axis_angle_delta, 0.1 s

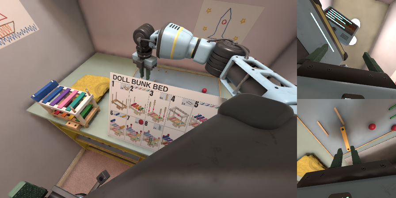R 601 -277 143, 1 1 -100, -91 -42 -1, 26. L 222 90 306, -1 -20 98, 76 63 13, 110. Base. Head -30 50. Camera 157 -41 550, 56 -32 -76, -50 -86 0

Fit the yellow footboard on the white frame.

right position: 0.3 0.2 -0.1; rotation: -0.69 0.73 0.06 0.3
left position: 0.3 0.3 -0.1; rotation: -0.23 0.97 0.08 0.2
base: 0.2 0.1 0.1
head: 0.1 0.0
